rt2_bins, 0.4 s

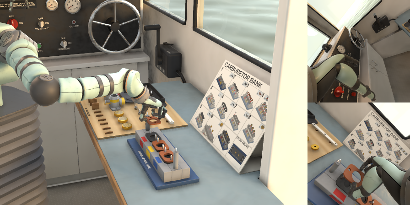R 277 -623 120, 5 8 -100, 85 -53 0, 26, tips 14 13 91, 13 66 91, 6 38 53. L 440 369 383, 0 0 -100, -100 0 0, 81, tips 13 10 103, 18 -89 104, 3 -89 105. Base. Camera -817 -1516 786, 72 58 -39, 63 -78 0

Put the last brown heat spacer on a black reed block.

0 127 125 107 128 128 128 220 128 128 128 128 128 128 128 128 128 128 128 128 128 128 128 0 128 128 128 128 128 128 128 128 128 128 128 128
